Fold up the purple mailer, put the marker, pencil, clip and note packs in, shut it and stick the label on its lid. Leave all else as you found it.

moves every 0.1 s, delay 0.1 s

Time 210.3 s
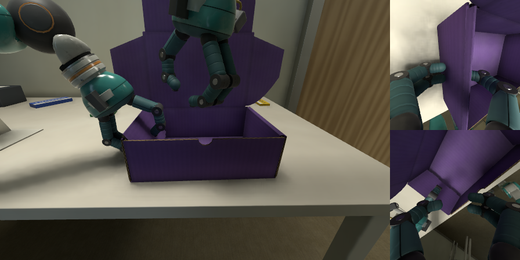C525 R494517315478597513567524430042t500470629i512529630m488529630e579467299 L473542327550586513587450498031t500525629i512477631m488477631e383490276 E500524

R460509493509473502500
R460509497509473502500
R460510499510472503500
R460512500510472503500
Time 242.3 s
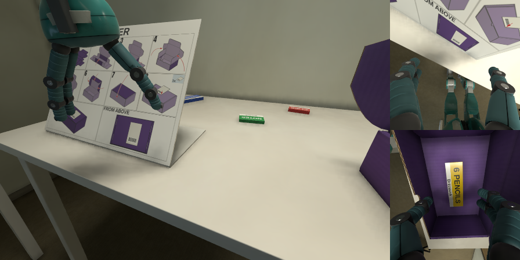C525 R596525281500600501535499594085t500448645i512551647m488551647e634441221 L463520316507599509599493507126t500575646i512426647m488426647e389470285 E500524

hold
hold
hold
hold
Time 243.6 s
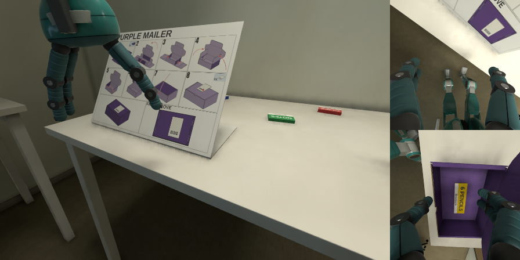C525 R596518281500600500535500594086t500448645i512551647m488551647e633440219 L463520316507599509600493507126t500575646i512426647m488426647e389470285 E500524

B476531540
B478529537
B481525532
B485519525
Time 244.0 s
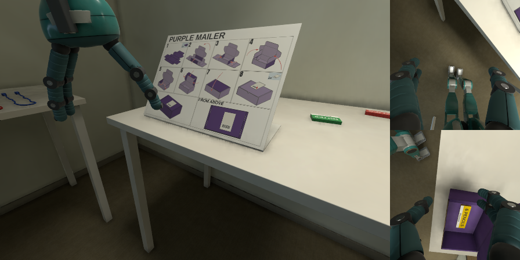C525 R596518280500600500535500594086t500448645i512551647m488551647e633440219 L463520316507599509599493507126t500575646i512426647m488426647e389470285 E500524

B490513518
B495507509
hold
hold
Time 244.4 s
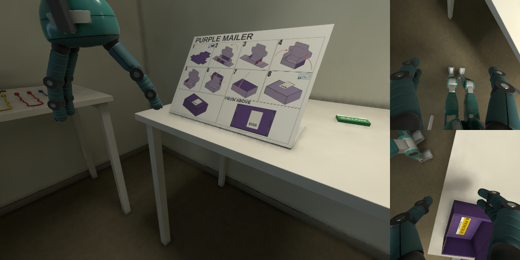C525 R596517280500600500535500594086t500448645i512551647m488551647e633440219 L463520316507599509599492507126t500575646i512426647m488426647e389470286 E500524

hold
R500500500
hold
hold
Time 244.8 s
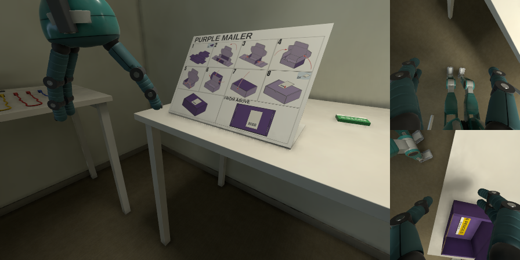C525 R596518281500600500535500594086t500448645i512551647m488551647e633440218 L463520316507599509599493507126t500575646i512426647m488426647e389470285 E500524

hold
R497500513500513500500
R493500526500526500500
R493501531500530500500
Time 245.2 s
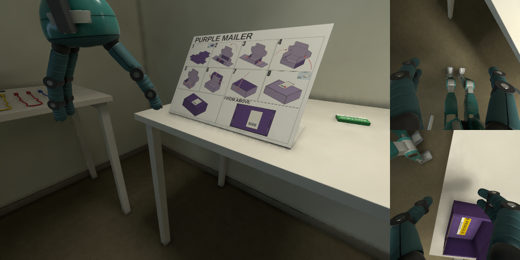C525 R596518281500600500537500593086t500448645i512551647m488551647e633441221 L463520316507599509599493507126t500575646i512426647m488426647e389470285 E500524

R495501531500530500500
R497501531501530500500
R499501531501530500500
R502501531501530500500
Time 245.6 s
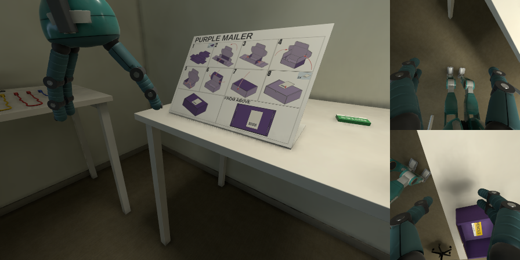C525 R593518296500600500578500563086t500448645i512551647m488551647e634445235 L463520316507599509600493507126t500575646i512426647m488426647e389470285 E500524

R504501530500531500500
R507502530500531500500
R509502530501530500500
R512502528501530500500e495505517
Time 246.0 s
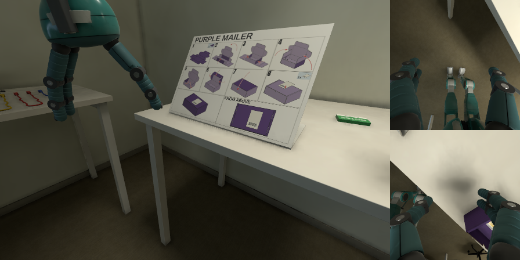C525 R594519310500600499598500521086t500448645i512551647m488551647e632449246 L463520316507599509600493507126t500575646i512426647m488426647e389470285 E500524

R514502527501530500500e494503517
R515503527501530500500
R517503526500530500500
R519504524500530500500
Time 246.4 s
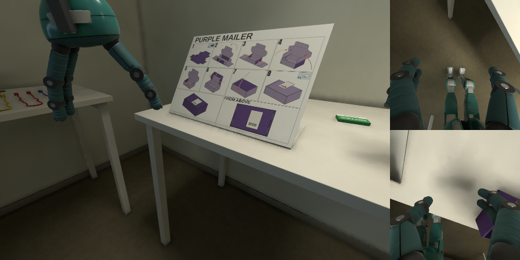C525 R600520322499600500597500475086t500448645i512551647m488551647e630452254 L463520316507599509600493507126t500575646i512426647m488426647e389470285 E500524

R520503523501530499500
R521503522501530499500
R522503521500530500500
R523504520500530500500
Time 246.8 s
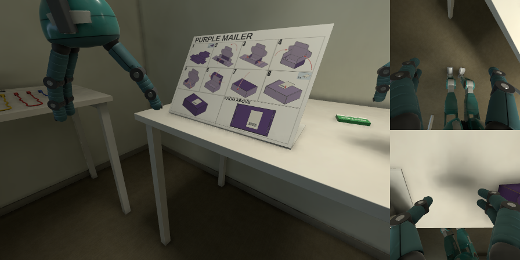C525 R608521331500600500579500439086t500448645i512551647m488551647e627455260 L463520316507599509600493507126t500575646i512426647m488426647e389470285 E500524

R524504519501530499500
R525503518501530499500e492503513
R525503518500530500500e489503515
R525503517500530500500
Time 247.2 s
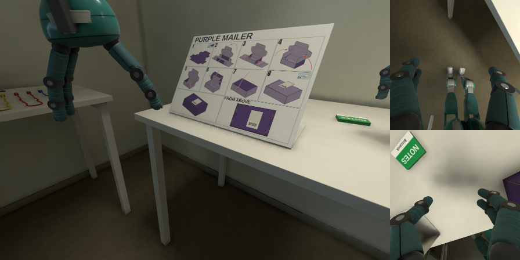C525 R619523341500600500538500408086t500448645i512551647m488551647e624457267 L463520316507599509600493507126t500575646i512426647m488426647e389470285 E500524

R524503515501528499500
R515504509500517499500
R505500503
hold
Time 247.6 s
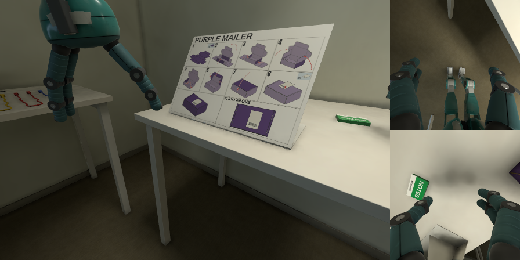C525 R629525347500600500501500400086t500448645i512551647m488551647e619460273 L463521315507599509600493507126t500575646i512426647m488426647e389470285 E500524

hold
B501499500
B506497504
B514493510
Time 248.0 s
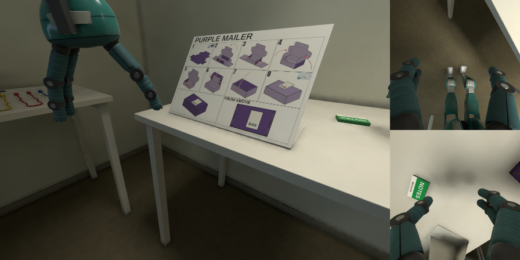C525 R629524347500600500501500400086t500448645i512551647m488551647e619460274 L463521316507599509599493507126t500575646i512426647m488426647e389470285 E500524

B525488518
B535483525
B544479530
R501502502 B550476535
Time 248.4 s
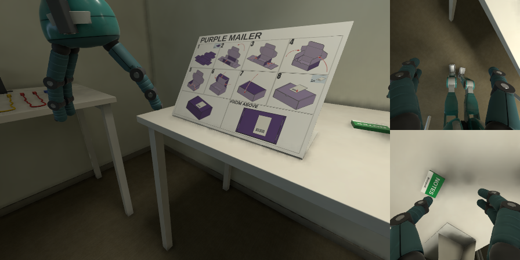C525 R629524347500600500501500400086t500448645i512551647m488551647e619460274 L463520316507599510599493507126t500575646i512426647m488426647e389470286 E500524

B555474538
B558473540
B559472541
B557473540
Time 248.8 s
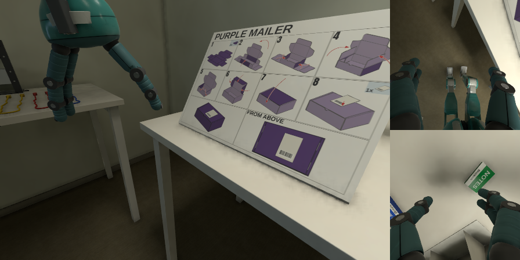C525 R629524348500600500501500400086t500448645i512551647m488551647e619460274 L463520316507599509599493507126t500575646i512426647m488426647e389470285 E500524

B553475538
B548478534
B541480529
B532484523
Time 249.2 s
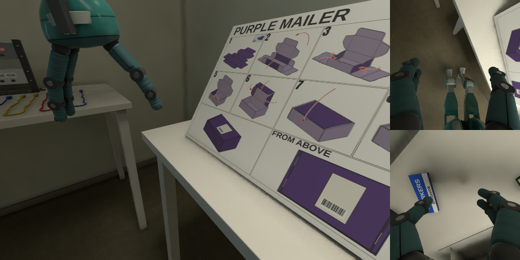C525 R629525348500600500501500400086t500448645i512551647m488551647e618460273 L463521315507599509600493507126t500575646i512426647m488426647e389470285 E500524

B523489516
B512494509
hold
hold
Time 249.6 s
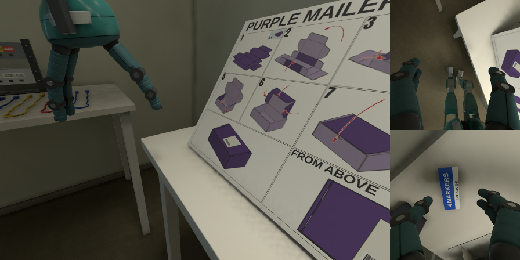C525 R629525347500600499501499400086t500448645i512551647m488551647e618460273 L463521315507599509600493507126t500575646i512426647m488426647e389470285 E500524

hold
hold
hold
R500500500
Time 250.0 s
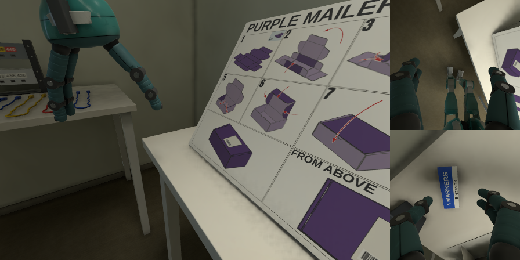C525 R629524348500600500501500400086t500448645i512551647m488551647e619460274 L463520316507599509599493507126t500575646i512426647m488426647e389470285 E500524

hold
hold
hold
R494523507500499500500t500506500i500497500m500497500
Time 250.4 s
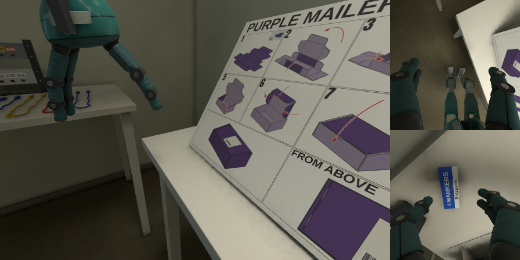C525 R629524347500600500501500400086t500448645i512551647m488551647e619460273 L463521316507599509599493507126t500575646i512426647m488426647e389470285 E500524

R488545513500498500500i500495500m500496500
R490549510500498500500m500496500
R498539504i500496500m500495500
R501527500i500498500m500498500
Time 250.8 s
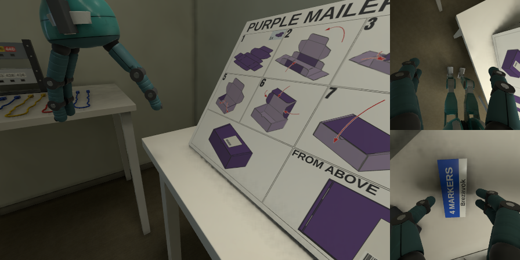C525 R625541351500600500503500400077t500453645i512547647m488548647e615468278 L463521315507599509599493507126t500575646i512426647m488426647e389470285 E500524

R500517500t500499500i500498500m500498500
R499508500t500500501i500497500m500498500
Rt500506500i500493500m500493500
Rt500512500i500490500m500489500
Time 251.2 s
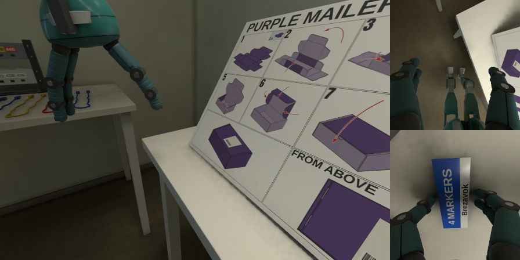C525 R626547351500600500503500400075t500453646i512544647m488546647e614472279 L463521316507599509599493507126t500575646i512426647m488426647e389470285 E500524

Rt500511499
Rt500502500i500497500m500497500
Rt500505500i500495500m500495500
Ri500495500m500495500
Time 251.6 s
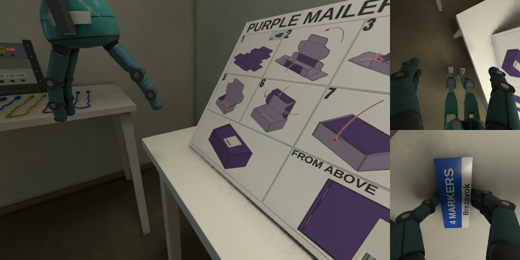C525 R625547351500600499503499400058t500463645i512537647m488539646e614472279 L463521316507599509599493507126t500575646i512426647m488426647e389470285 E500524

hold
Rt500499500i500499500m500495500
Rt500499500m500495500
hold
Rm500495500
hold
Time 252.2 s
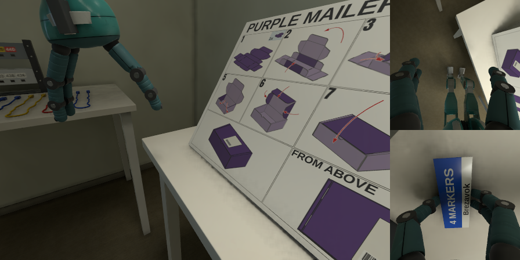C525 R625547351500600499503499400055t500464646i512536647m488536647e614472279 L463521316507599509599493507126t500575646i512426647m488426647e389470285 E500524

Rm500495500
Rt500503500i500498500m500498500
Rt500508498i500494499m500495499
Rt500513498i500490499m500491499
Rm500490498
Rt500512498i500489499m500489499
Ri500488498m500488498
hold
Ri500489498
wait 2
R500500501
R500493501
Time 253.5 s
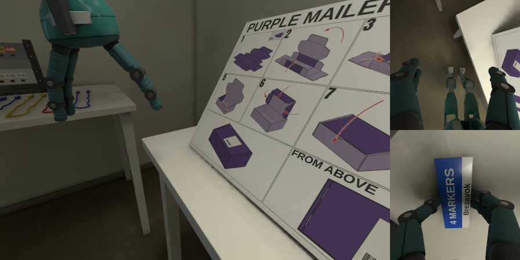C525 R625547351500600499503499400050t500467645i512534646m488534646e614472279 L463521316507599509599493507126t500575646i512426647m488426647e389470285 E500524

R500482501
R501465500
R500451499
R500445500
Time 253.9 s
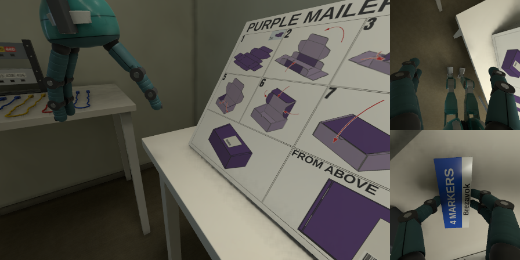C525 R626537351500600500503500400050t500467645i512534646m488534646e615468278 L463520316507599509600493507126t500575646i512426647m488426647e389470285 E500524

R500449500
R500469500
hold
hold
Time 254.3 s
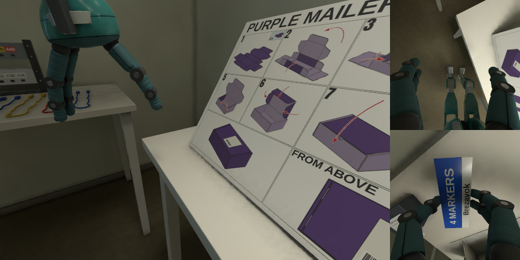C525 R626519351500600500503500400050t500467645i512534646m488534646e616459277 L463521316507599509599493507126t500575646i512426647m488426647e389470285 E500524

hold
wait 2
R500500499
R500501499
hold
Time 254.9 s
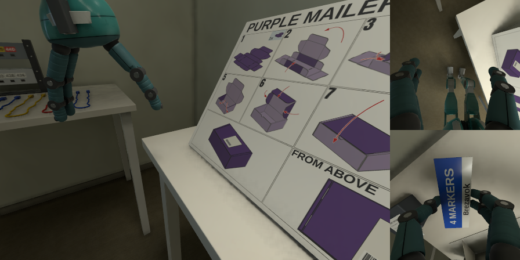C525 R626519351500600500503500400050t500467645i512534646m488534646e616459277 L463521316507599509599493507126t500575646i512426647m488426647e389470285 E500524

R499500500
hold
hold
B498501497
B493506490
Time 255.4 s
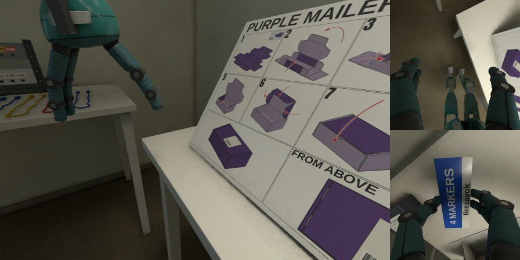C525 R625520351500600500503500400050t500467645i512534646m488534646e616459277 L463521316507599509599493507126t500575646i512426647m488426647e389470285 E500524

B485512479
B477518469
B470524459
B465529451
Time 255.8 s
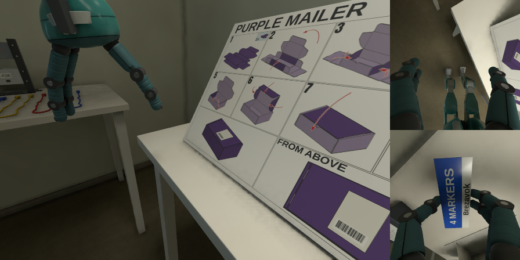C525 R625520351500600500503500400050t500467645i512534646m488534646e616459280 L463521315506599509600493507126t500575646i512426647m488426647e389470285 E500524

B460533444
B458536441
B457537438
B457537438
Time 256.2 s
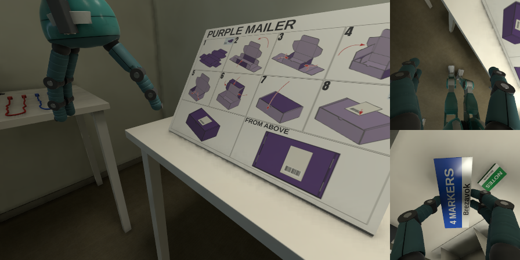C525 R625520351500600500503500400050t500467645i512534646m488534646e616459282 L463520316506599509600493507126t500575646i512426647m488426647e389470285 E500524

B457536439
B460534443
B464530449
B469526456
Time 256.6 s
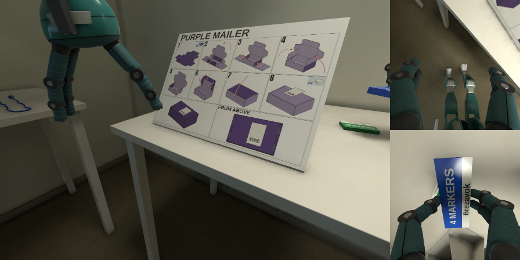C525 R625519351500600500503500400050t500467645i512534646m488534646e616459281 L463520316507599509600493507126t500575646i512426647m488426647e389471286 E500524

B476520465
B482514475
B490508486
hold
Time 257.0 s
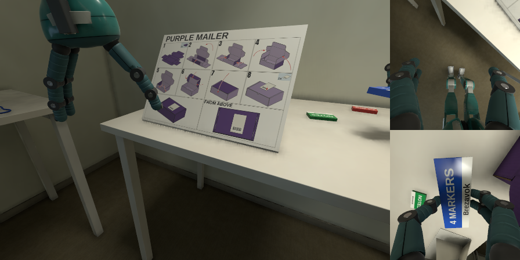C525 R625519351500600500503500400050t500467645i512534646m488534646e616459278 L463520316507599509599493507126t500575646i512426647m488426647e389470286 E500524

hold
R478502493500503500500 B500500500
R455500482500505500500e516498481
R445498474500506500500
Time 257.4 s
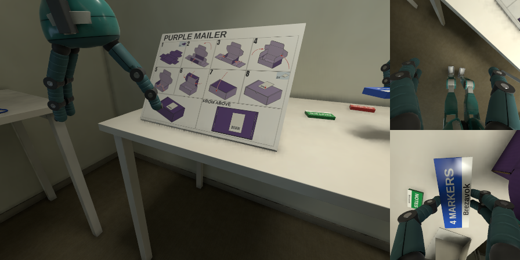C525 R618520348500600500501500400050t500467645i512534646m488534646e617459274 L463521315507599509600493507126t500575646i512426647m488426647e389470285 E500524

R444499473500507500500
R446501469500507501500
R452500462500507501500
R468500452499507501500
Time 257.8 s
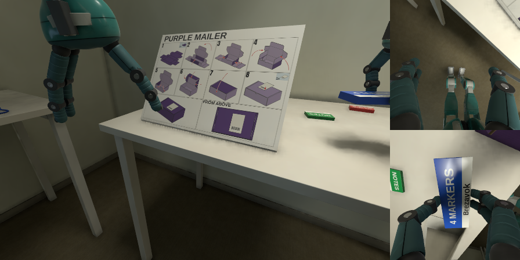C525 R595520335501600501491501400050t500467645i512534646m488534646e623457267 L463521315507599509599493507126t500575646i512426647m488426647e389471285 E500524

R487500445499507501500
R512500447500508501500
R534500452500508501500
R548500459499507501500
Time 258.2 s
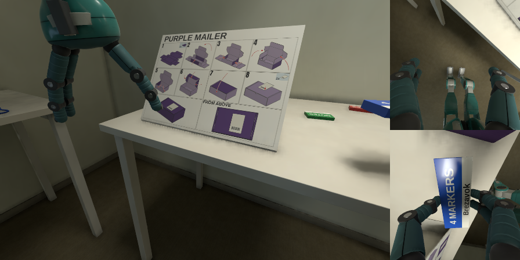C525 R594520313501600501480501402050t500467645i512534646m488534646e631452252 L463521315507599509599493507126t500575646i512426647m488426647e389471285 E500524

R554500466499506501500
R557500471499507500500
R558499474499507500500
R558499476500507500500e498490469
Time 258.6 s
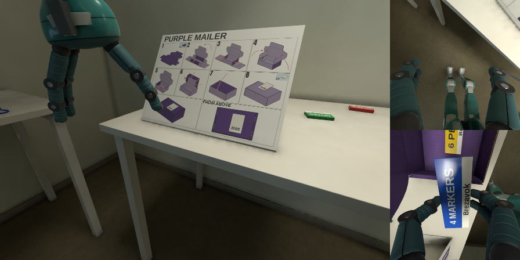C525 R617520298500600500470500405050t500467645i512534646m488534646e634443230 L463521315507599509599493507126t500575646i512426647m488426647e389471285 E500524

R559500477500507500500
R559500479500506500500
R559500480499506499500
R539500487499505499500
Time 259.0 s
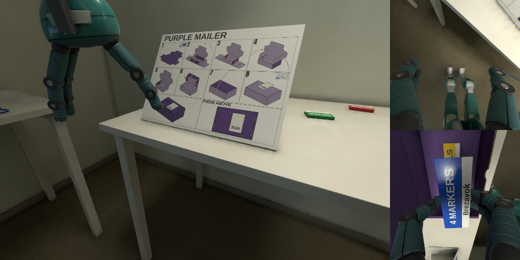C525 R643520289499600500460500408050t500467645i512534646m488534646e633439219 L463520316507599509599493507126t500575646i512426647m488426647e389470285 E500524

R515500495
hold
hold
R502515504501501500500
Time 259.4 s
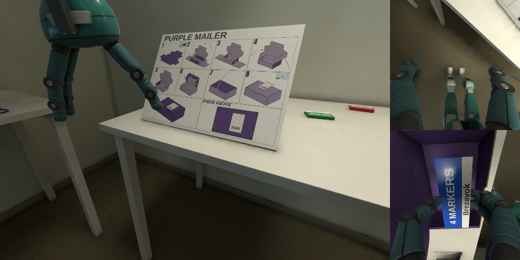C525 R651520287500600499457499410050t500467645i512534646m488534646e633439218 L463520316507599509599493507126t500575646i512426647m488426647e389470285 E500524

R504532507
R503546505500501500500
R501550502
R500537500
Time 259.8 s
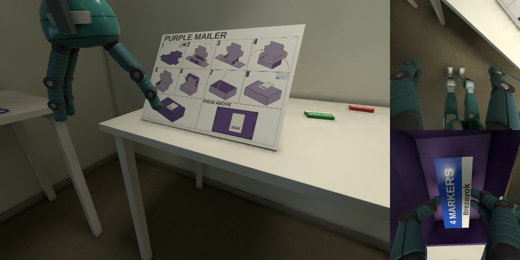C525 R652532288499600500456500410050t500467645i512534646m488534646e634442223 L463521316507599509599493507126t500575646i512426647m488426647e389470285 E500524

R500521500
R500510500
R499505500
R500502500
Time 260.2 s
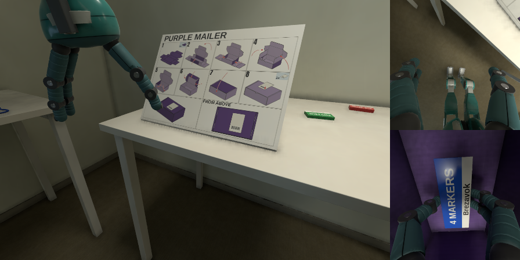C525 R652544289500600500456500410050t500467645i512534646m488534646e635445228 L463520316507599509599493507126t500575646i512426647m488426647e389470285 E500524

hold
hold
Rt500509498i500493499m500492499 L479485492500496499500t500496500i500504500m500504500
Rt500503500i500497500m500497500 L458470484500491498500t500488500i500512500m500512500
Rt500499500i500501500m500501500 L450463480500490497500i500512500m500512500
